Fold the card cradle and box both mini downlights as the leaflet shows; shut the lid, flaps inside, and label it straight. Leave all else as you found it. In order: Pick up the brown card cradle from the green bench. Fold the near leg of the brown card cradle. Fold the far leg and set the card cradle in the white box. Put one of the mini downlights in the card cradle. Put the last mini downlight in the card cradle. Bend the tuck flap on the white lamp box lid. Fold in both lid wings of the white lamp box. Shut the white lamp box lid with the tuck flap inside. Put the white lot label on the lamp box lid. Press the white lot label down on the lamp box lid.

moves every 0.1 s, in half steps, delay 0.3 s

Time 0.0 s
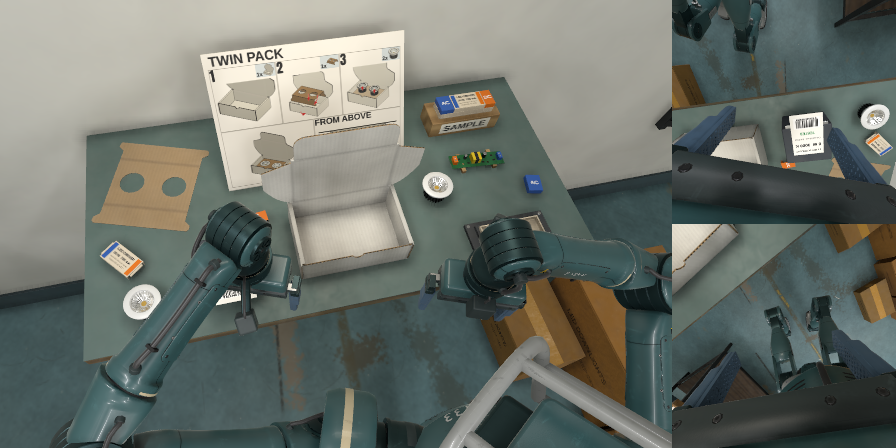C561 R558678311500600500599500486110e625658316 L477678314500600500401500514110e439650256

hold
R500496500 L500496500
R500488500e500488500 L500488500e500488500
R500476500e500474500 L500476500e500474500
R500464500e500462500 L500464500e500462500
R500454500e500456500 L500454500e500456500
R500444500e499450499 L500444500e503448500
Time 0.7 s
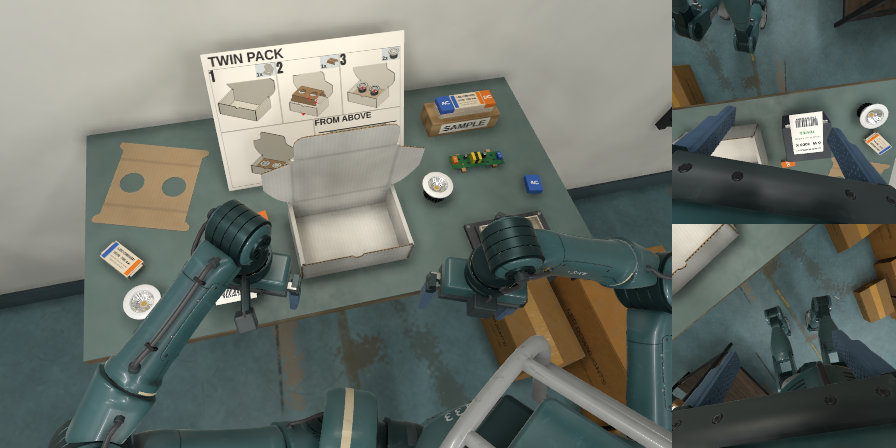C561 R558675311500600500599500486110e625655316 L477675314500600500401500513110e439647256

R500446500e499450499 L500446500e503450500
R500454500e500454500 L500454500e500454500
R500458500e500456500 L500458500e500458500
R500458500e500458500 L500458500e500458500
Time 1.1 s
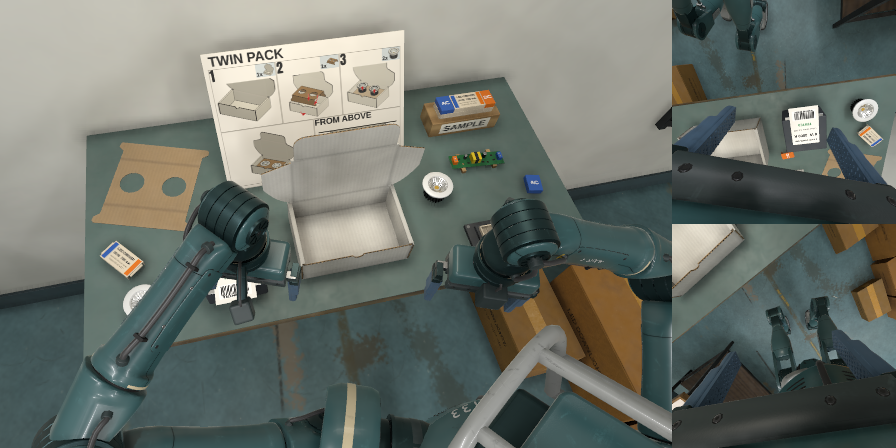C561 R558665311500600500599500486110e625645316 L477664314500600500401500513110e439637256

R500456500e500458500 L500456500e500458500
R500454500e500456500 L500456500e500456500
R500458500e500456500 L500458500e500456500
R500458500e500456500 L500458500e500456500
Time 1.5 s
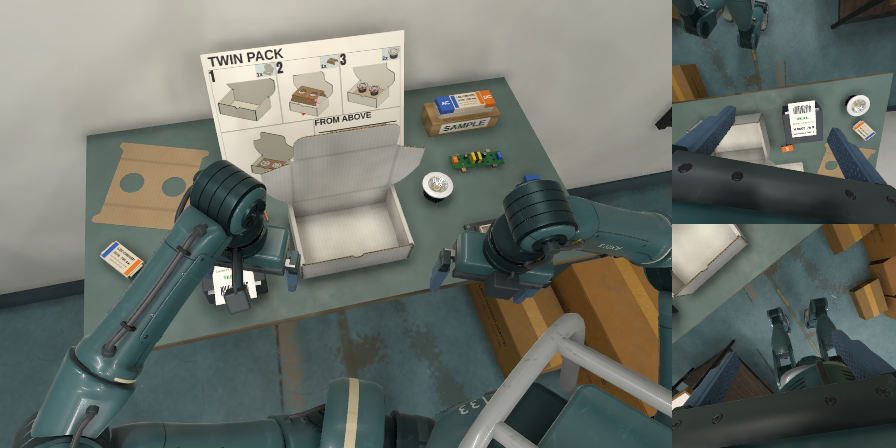C561 R558655311500600500599500486110e624636316 L477655314500600500401500513110e439628256

R500460500e500458500 L500458500e500458500
R500458500e500460500 L500458500e500460500
R500458500e500460500 L500460500e500460500
R500460500e500460500 L500460500e500460500
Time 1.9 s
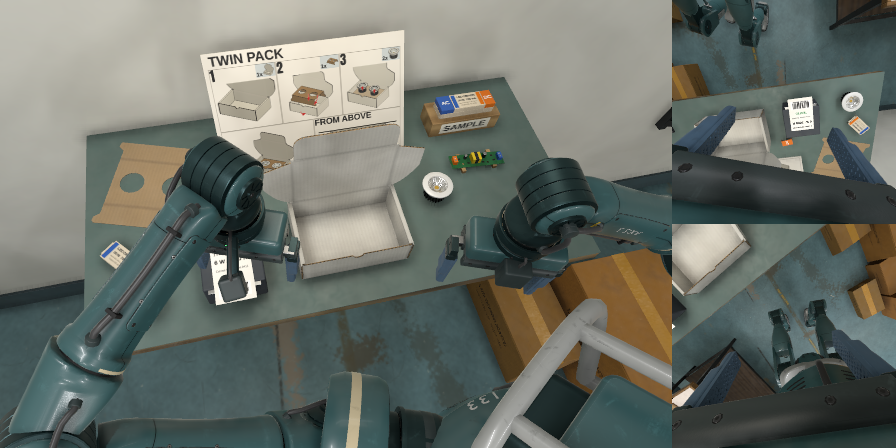C561 R558646311500600500599500486110e625627316 L477646314500600500401500513110e439619256

R500462500e500460500 L500462500e500460500
R500468500e501464501 L500466500e497464500
R500476500e503470503 L500476500e494470500
R500488500 L500488500
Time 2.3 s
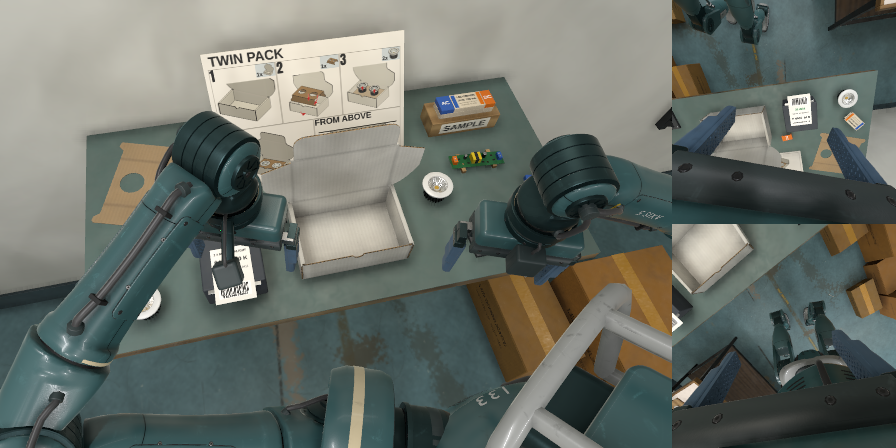C561 R558639311500600500599500486110e624620316 L477638314500600500401500514110e439612256

R500496500
hold
hold
L500498500
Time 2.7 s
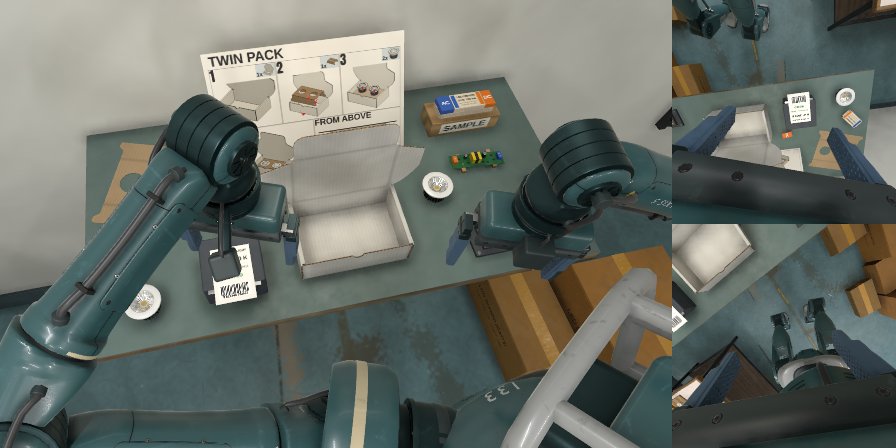C561 R558635311500600500599500486110e625614316 L477635314500600500401500514110e439606256

hold
B504502506
B512507519
B522514536
B532521551
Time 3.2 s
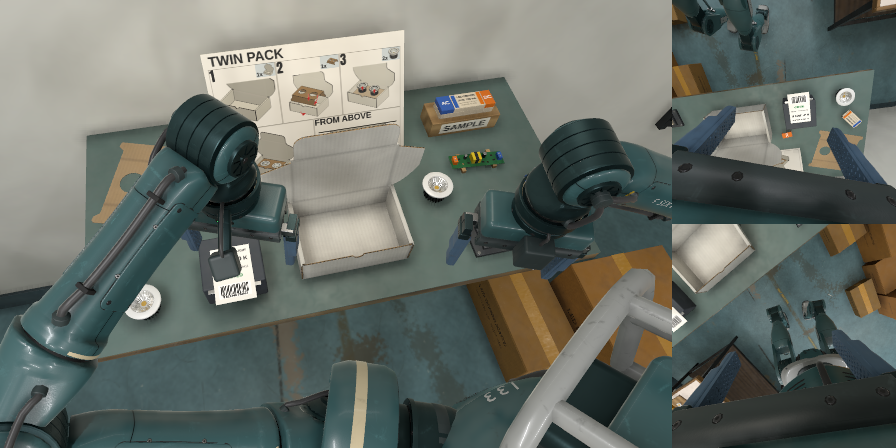C561 R558634311500600500599500487110e624614317 L476634314500600500401500513110e439606256

B539526562
B543529569
B542529570
B540527566
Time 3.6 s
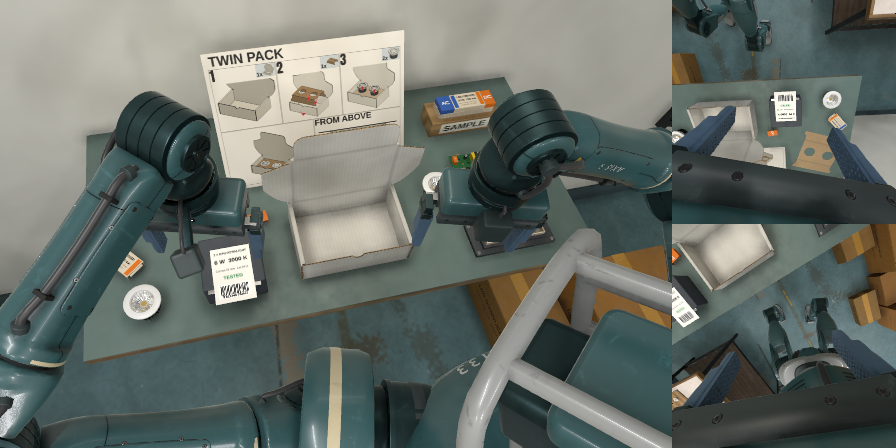C561 R542634323500600500600500500110e607614338 L461634315500600500400500499110e431606252

B535523556
B527517543
B517511529
hold
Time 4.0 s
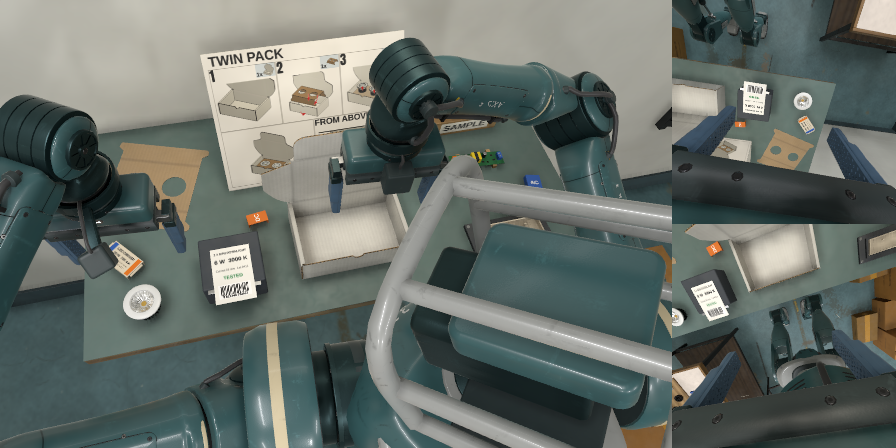C561 R516635336500600499598500519110e578614363 L438634313500600500402500480110e422606244

hold
hold
hold
hold
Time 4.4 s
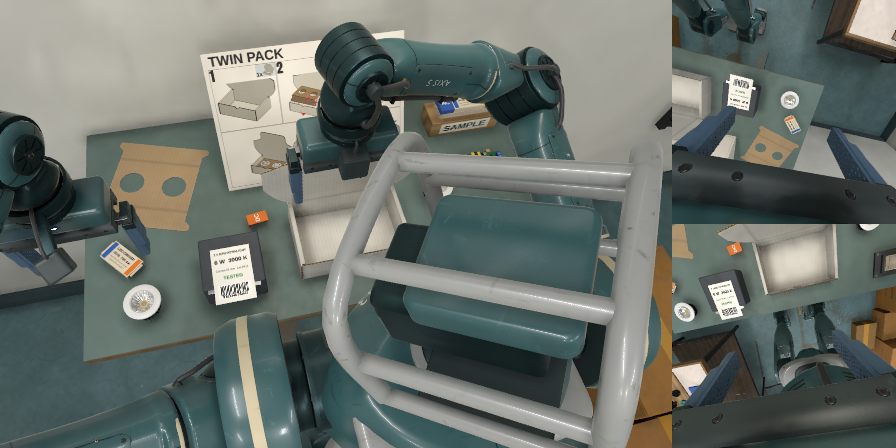C561 R509635338500600499597500524110e569614368 L432634310500600500403500475110e419606242

hold
hold
hold
hold
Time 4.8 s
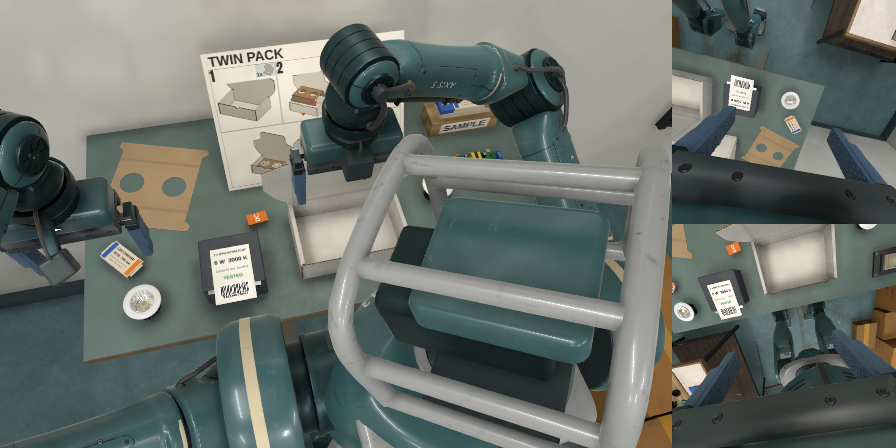C561 R510635338500600499597500524110e570614368 L433634311500600500403500475110e420606242

hold
L499500501
L495502509506498500500
L490506518508498499500
L482510527513496498500
L477512535517494499500e490516502
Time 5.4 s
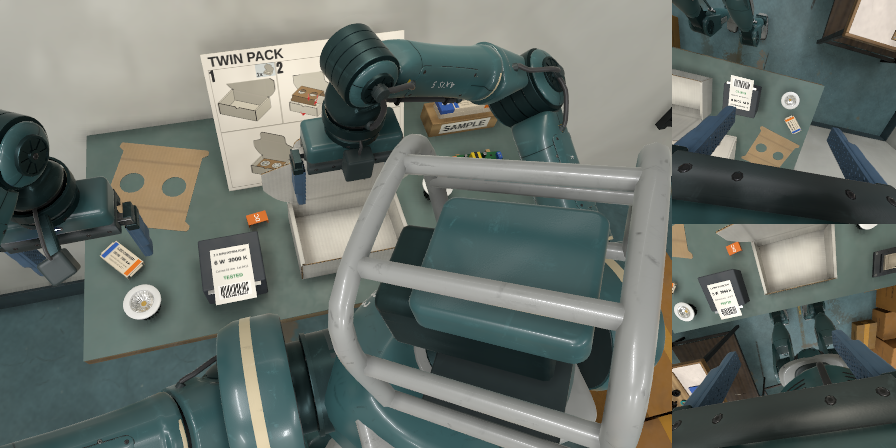C561 R510634338500600499597500524110e569614368 L433634311500600500403500475110e419607242

L471514544521494500500e489520501
L466516553527492500500e487524502
L458516562530492500500
L452516569533492502500
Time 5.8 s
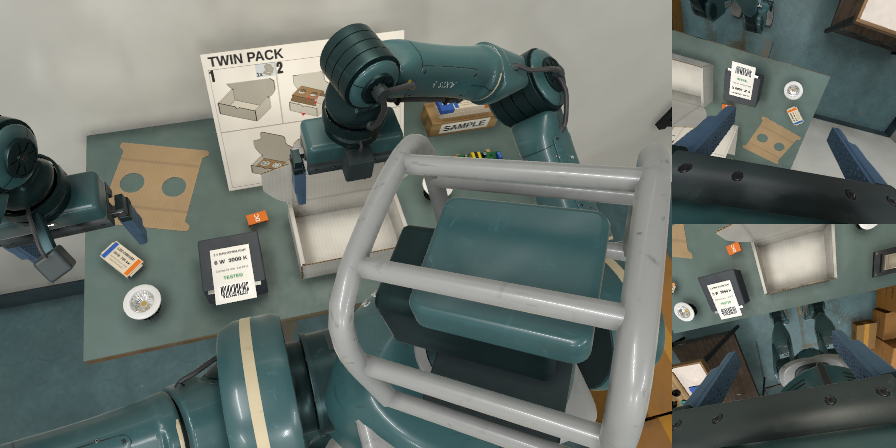C561 R509634338500600499597500524110e569614368 L428636317500599511404503472110e417610243

L448518577536490502500e481540510
L445518583538490502500e481542512
L440516589541492505500
L437516592542492507500
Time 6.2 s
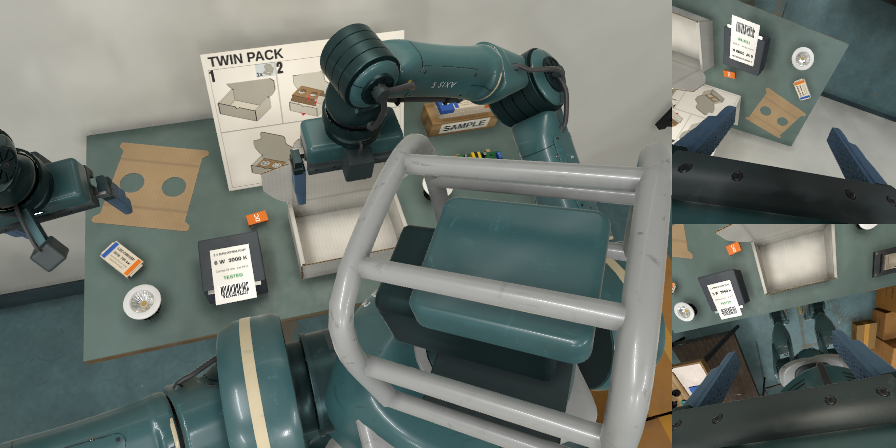C561 R510635338500600499597500524110e570614368 L419640331499595532406509468110e413618244

L437514599545494510500
L441512603548496513500e480556528
L448510604548498516500e481560534
L457508606549502517500e482556538
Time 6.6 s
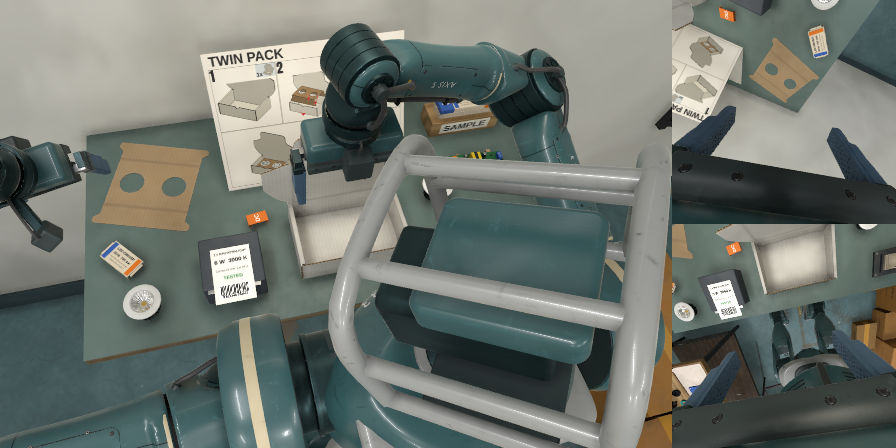C561 R510634338500600500597500524110e569614368 L406644349493581558407516466110e409628249

L470506609549506520500
L489502608550510523500
L512500607548514527500e490554553
L533494604550520531500e496550558
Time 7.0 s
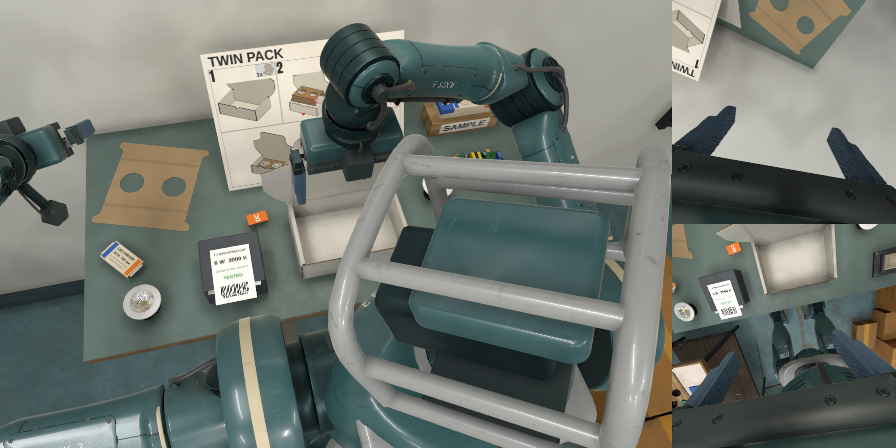C561 R510634338500600500597500524110e569614368 L396646368486560579406517470110e406638254

L556482600552526535500e500544564
L572474591552530541500e504544565
L582456576554532551500e507536565
L581446556552530559500
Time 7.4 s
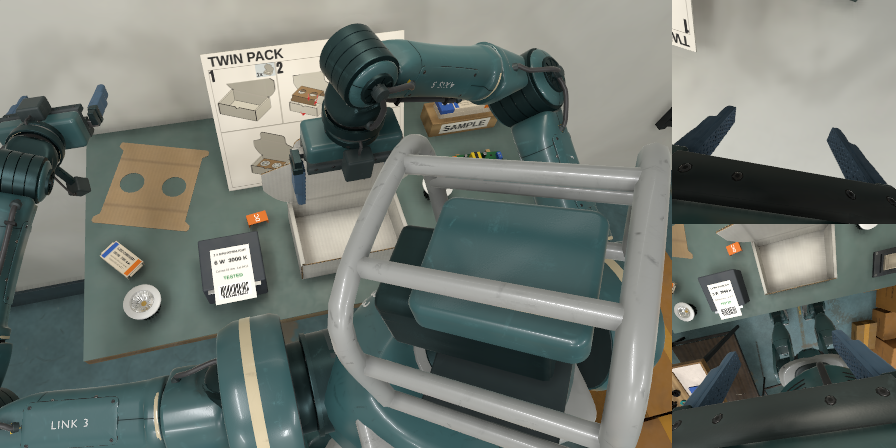C561 R510634338500600500597500524110e569614368 L398646393488523597401503487110e404652269

L583440542551530566500
L584446529547528571500e509506556
L590460519544530574500e510504552
L600480514540532576500e513504554
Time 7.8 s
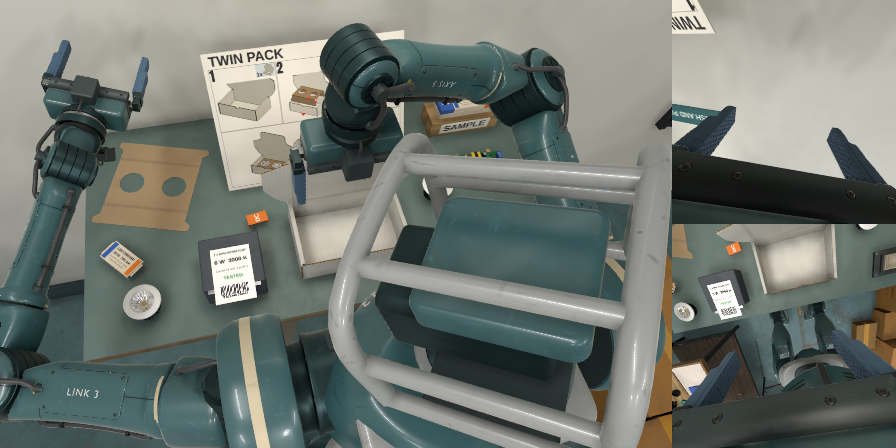C561 R510635338500600500597500524110e569614368 L414636408509485598406466504110e406657282

L605502508533534577500e513496552
L606524504529534579500e513488552
L600544498523536579500e514486550
L590562495518538580500e517488550
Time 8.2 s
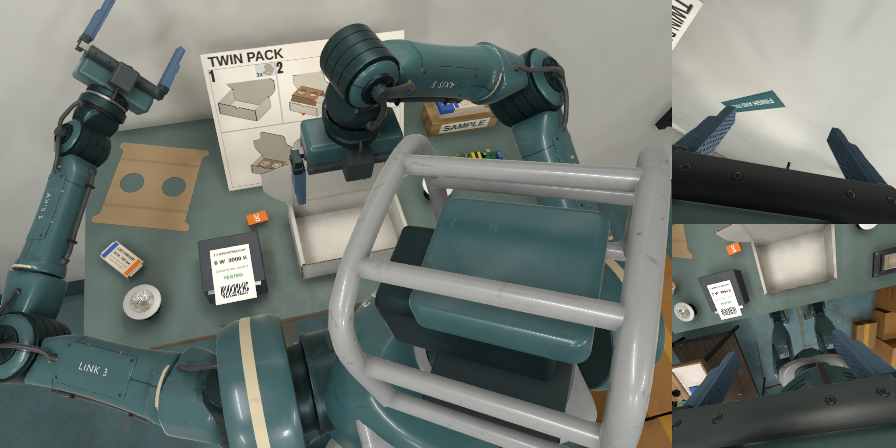C561 R510634338500600500597500524110e569614368 L434629413543471586439421504110e408657293

L573578493512538577500
L555590492506536578500
L536596489502536576500e520478544
L516594488496534574500e521478543
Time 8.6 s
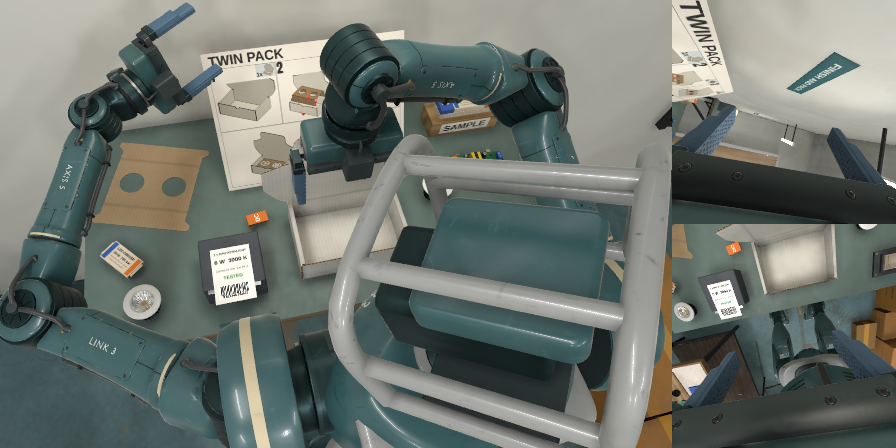C561 R510634338500600500597500524110e569614368 L453637413571491569487401500110e410656301

L496594486492530573500e519474539
L479584484490528571500e519472533
L462574482487524569500e519472533
L451560483484520563500e520474531
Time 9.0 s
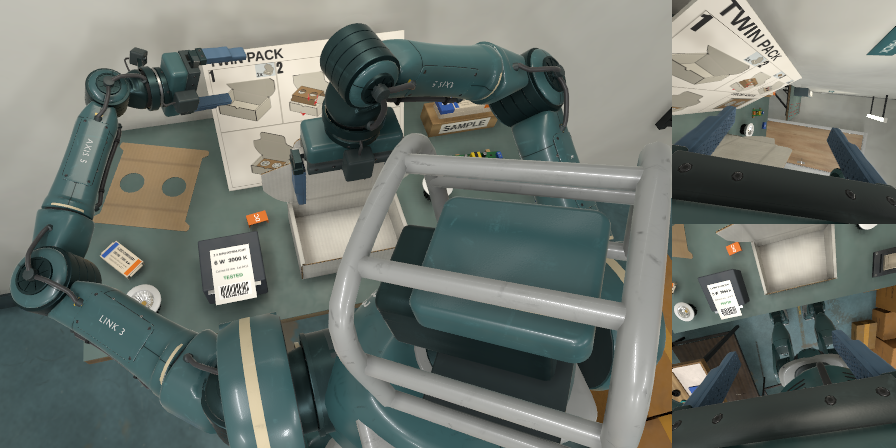C561 R510635338500600500597500524110e569614368 L461659411580538547546411495110e415650312

L444548482482518559500e520474529
L438534482481514555500e520474526
L437524481482510551500e517474523
L438514482483508546500e517478520
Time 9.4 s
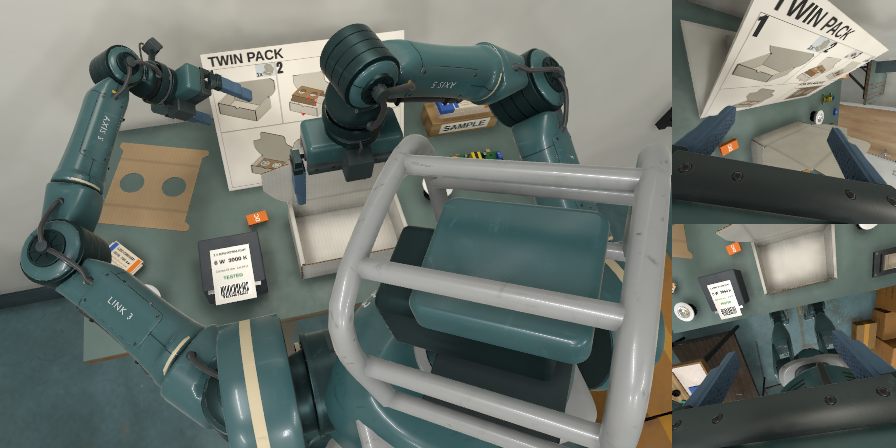C561 R510635338500600500597500524110e569614368 L454672408561573531578438492110e418646317

L441504482483506544500e517476517
L447496485484502536500e515480513
L454492486486500531500e512484511
L461492487487502526500e512488511
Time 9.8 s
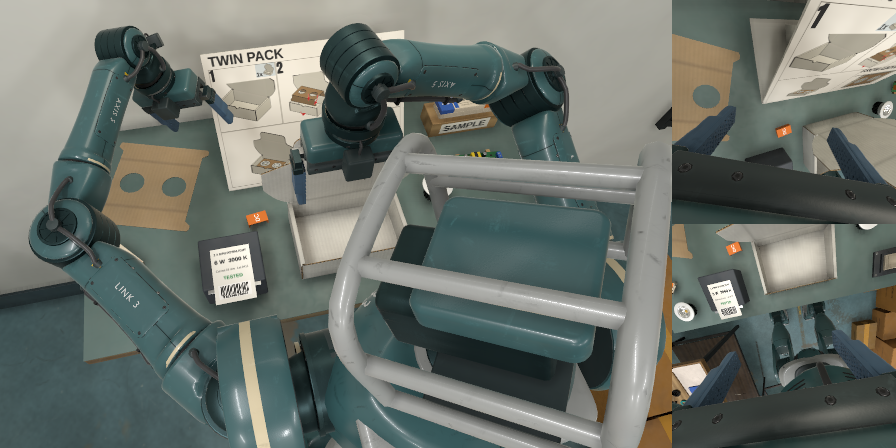C561 R510635338500600500597500524110e569614368 L440678403528595514596473491110e423639323

L467490489489500522500e512488511
L475490492493500517500e508490509
L484494494495500512500
L490496496498500506500
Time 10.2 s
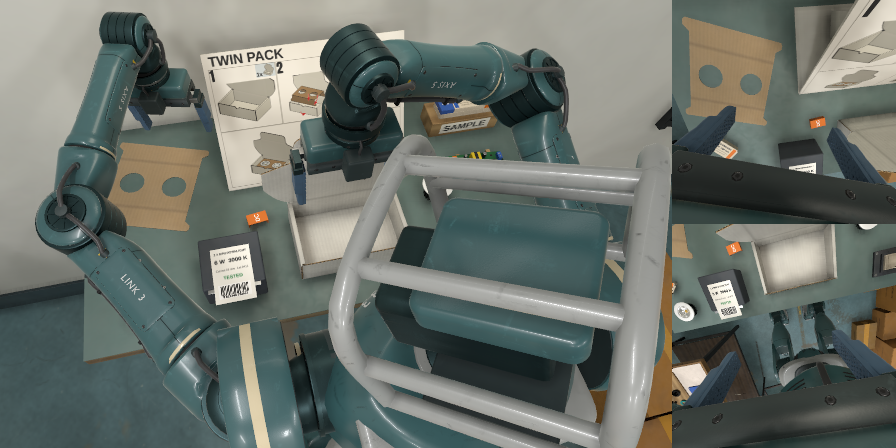C561 R510634338500600500597500524110e569614368 L430677400508600503599493492110e425636325

hold
hold
hold
L501542499500500500460
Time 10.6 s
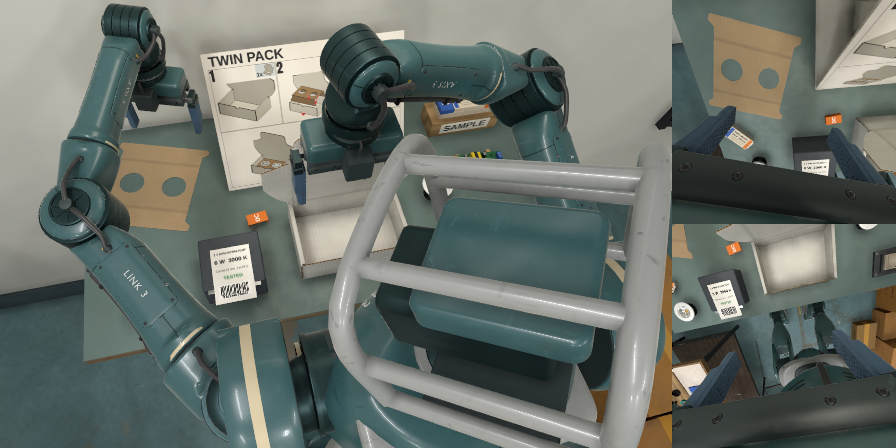C561 R510634338500600500597500524110e569614368 L427675399500600500600500493110e426635326

L501586499500500500460
L500610497500500500460
L500604500500500500460
L501602499500500500460
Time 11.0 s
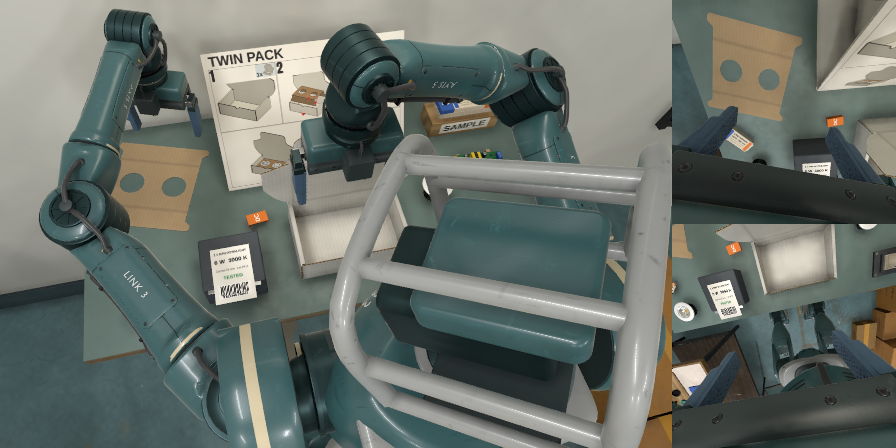C561 R510634338500600500597500524110e569614368 L427681399500600500600500493101e425636325

L501600499500500500461
L501592499
L500578500
L500556500
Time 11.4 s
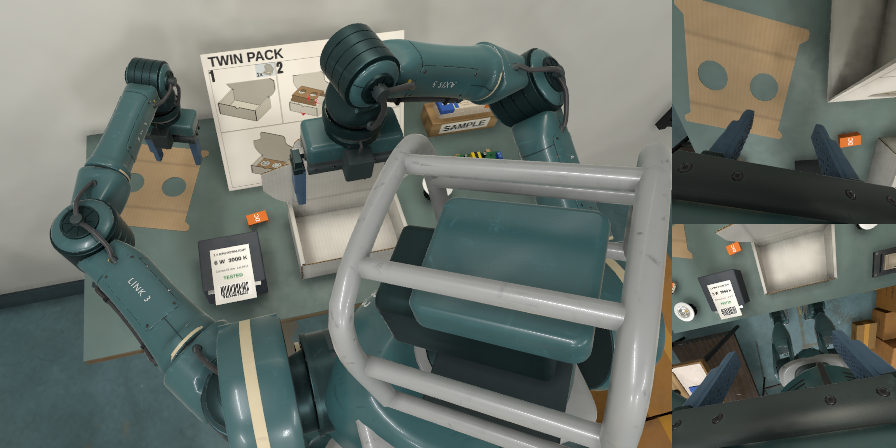C561 R510634338500600499597500524110e569614368 L427706399500600500600500493061e424649324

L501536499
L500516500
L500504500
hold
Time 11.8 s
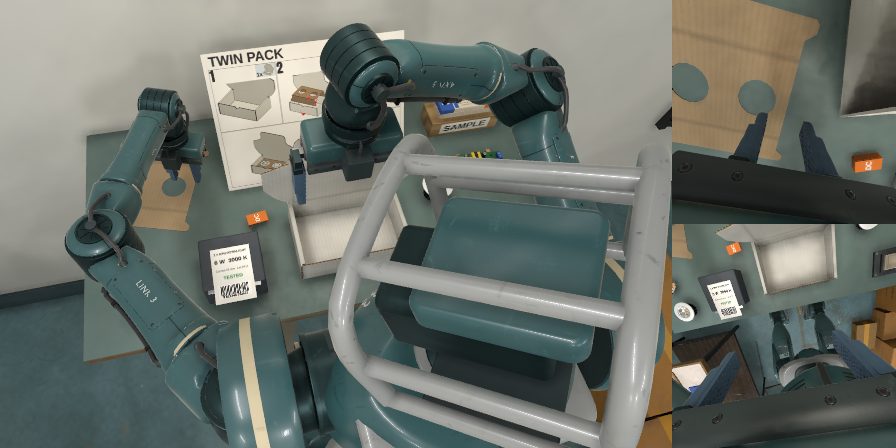C561 R510634338500600499597500524110e569614368 L427719399500600500600500493040e426655325

hold
L495524506
L489546512
L492548509
L496534504
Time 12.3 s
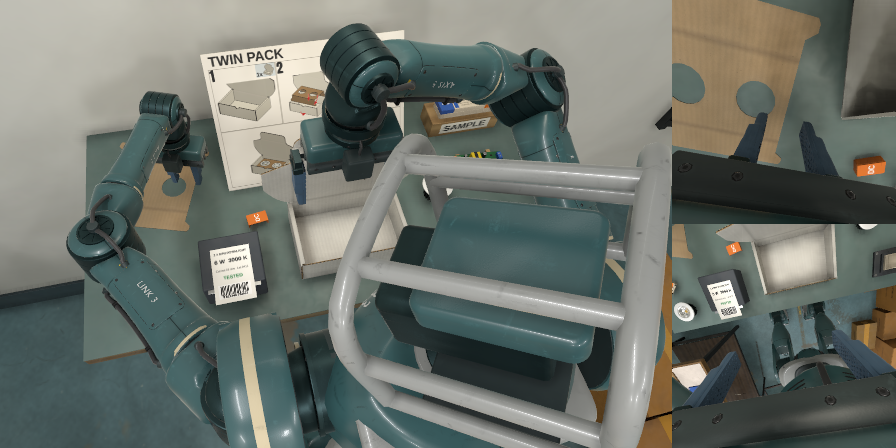C561 R510634338500600500597500524110e569614368 L427719399500600500600500493040e426655325

L499524501
L500522500
hold
L499508499500500500460
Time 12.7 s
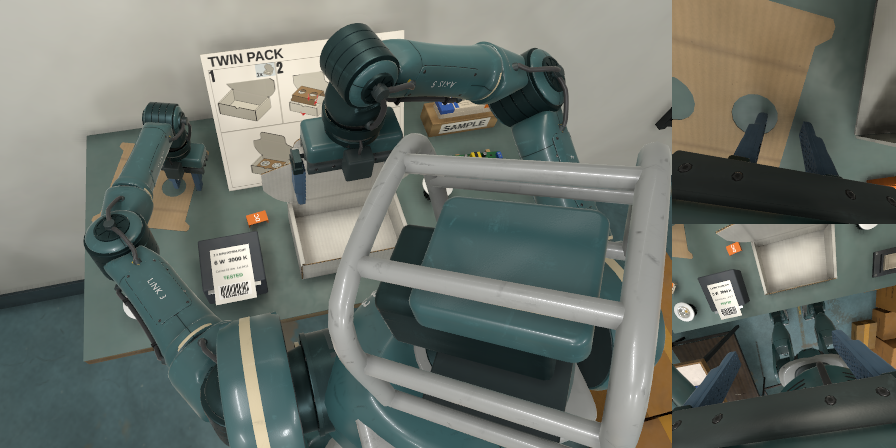C561 R510634338500600500597500524110e569614368 L426728400500600500600500493040e429659327

hold
hold
hold
L499508499
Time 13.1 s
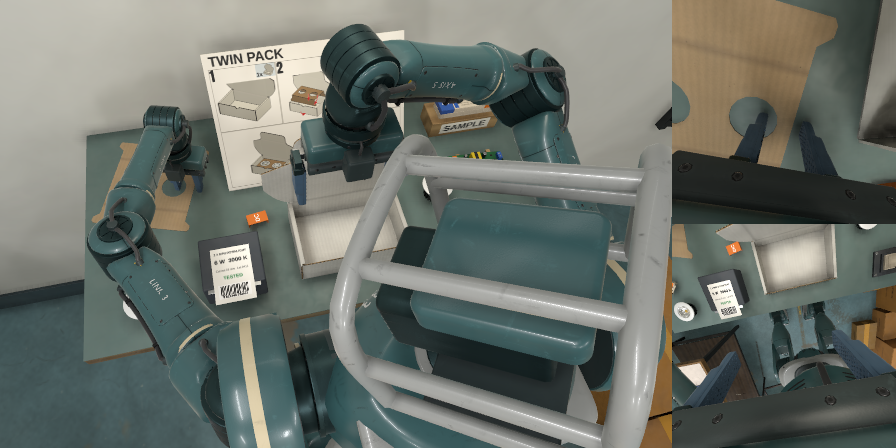C561 R510634338500600500597500524110e569614368 L426729401500600500600500493030e430660327

hold
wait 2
L499472499
L500434497499500499500
L505404491501498493500
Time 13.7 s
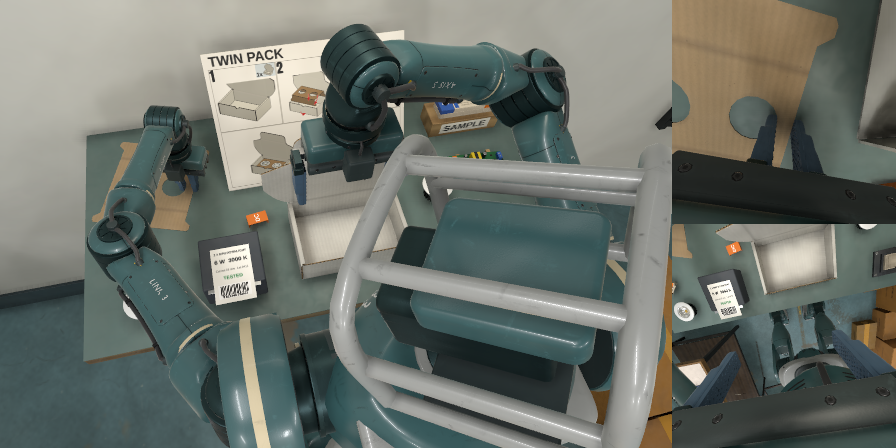C561 R510634338500600500597500524110e569614368 L426729401500600500600500493019e430660327

L516400476500496484500
L529404456498494469500
L540406437497492455500
L549406423497490444500
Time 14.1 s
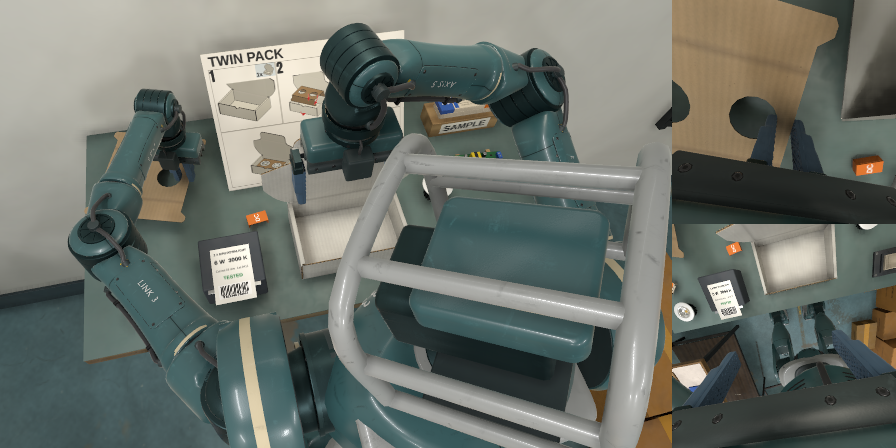C561 R510634338500600499597500524110e569614368 L427713398505600501600495494019e424653323

L555406417495488439500
L557406417496486435500
L559404421496486432500
L559404421497486428500
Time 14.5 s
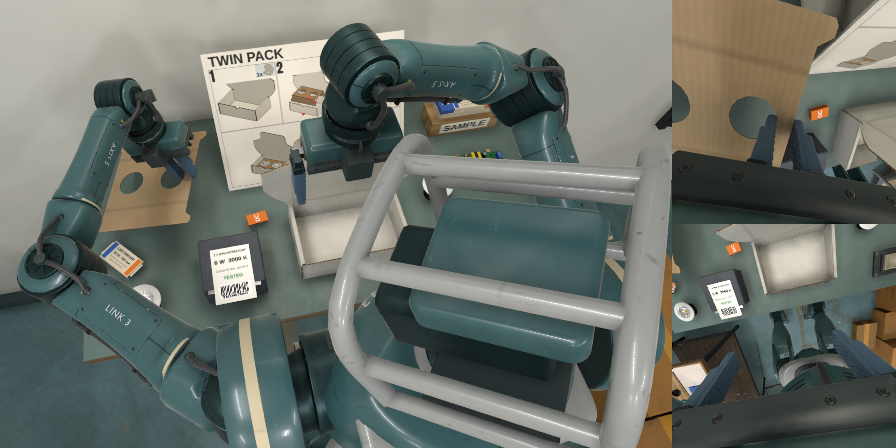C561 R510634338500600499597500524110e569614368 L437694384540592501592460501019e413651309

L559404424497486425500e473504410
L557404427497486419500e477498408
L551406436497486419500
L548414443497484419500
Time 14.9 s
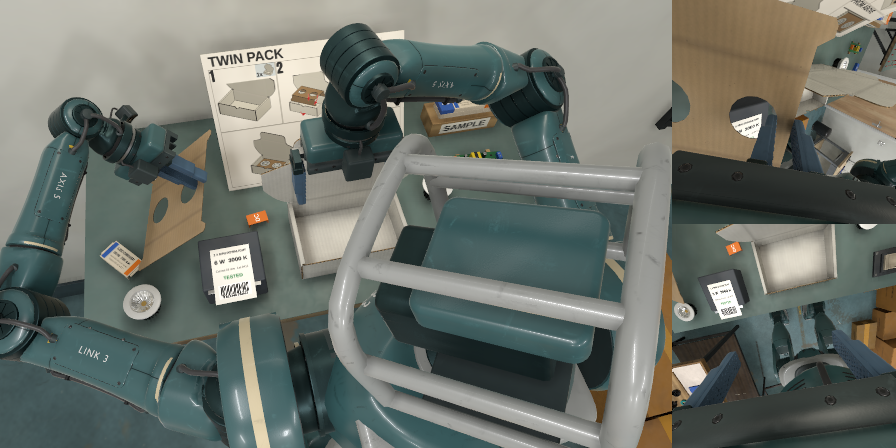C561 R510634338500600499597500524110e570614368 L450674367579561507561421509019e406652290

L545418449497484422500
L548418452498486424500
L553422456499486429500
L561450474497490452500
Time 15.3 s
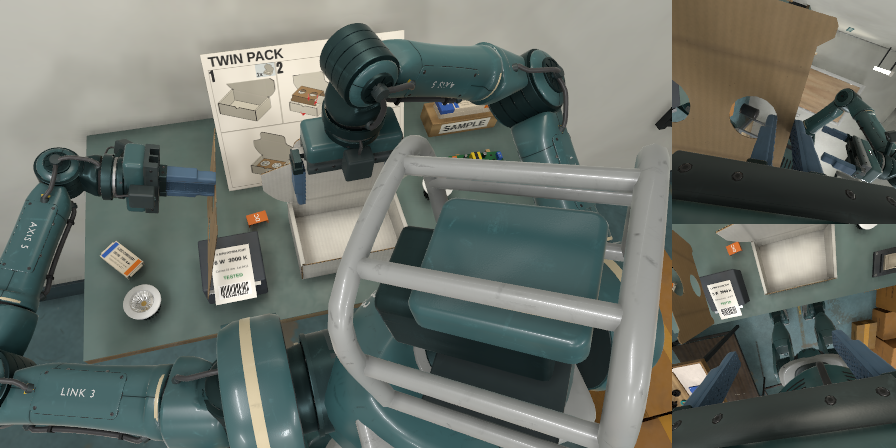C561 R510634338500600499597500524110e569614368 L459658356597517515515402514019e404651276

L565480496497494476500
L554494505
L533498505500498494500
L516500500
